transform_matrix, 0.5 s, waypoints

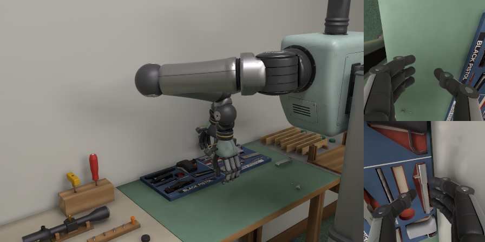R 653 -53 74, 29 -1 -96, 96 -5 29, 22, tips 0 -23 145, 23 17 146, 0 17 146, -23 17 146. L 317 175 136, 0 0 -100, 100 0 0, 34, tips 0 27 145, 23 -25 147, 0 -24 147, -23 -25 147. Base. Camera -528 1012 739, 75 -58 -32, -61 -79 0
right matrix: 0.048 0.955 0.292 0.653 0.999 -0.046 -0.012 -0.053 0.002 0.293 -0.956 0.074; gripper: 0.022; thumb: 0.000 -0.023 0.145; index: 0.023 0.017 0.146; middle: 0.000 0.017 0.146; ring: -0.023 0.017 0.146
left matrix: -0.005 1.000 -0.002 0.317 1.000 0.005 -0.004 0.175 -0.004 -0.002 -1.000 0.136; gripper: 0.034; thumb: 0.000 0.027 0.145; index: 0.023 -0.025 0.147; middle: 0.000 -0.024 0.147; ring: -0.023 -0.025 0.147
base: 0.000 0.000 0.000

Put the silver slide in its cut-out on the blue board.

right matrix: 0.048 0.956 0.290 0.650 0.999 -0.046 -0.013 -0.054 0.001 0.290 -0.957 0.080; gripper: 0.020; thumb: 0.000 -0.020 0.145; index: 0.023 0.018 0.147; ring: -0.023 0.018 0.146
left matrix: -0.005 1.000 -0.002 0.317 1.000 0.005 -0.005 0.175 -0.005 -0.002 -1.000 0.136; middle: 0.000 -0.025 0.147; ring: -0.023 -0.025 0.146
